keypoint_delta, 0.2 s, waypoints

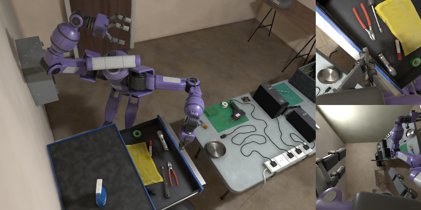R -77 750 1087, 97 22 -6, -20 95 24, 128. L 305 1398 830, -12 98 -13, -99 -11 6, 0. Camera 1555, 8 76 64, 99 -11 0

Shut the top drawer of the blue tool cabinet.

R500500500 L525501517487496498487499504
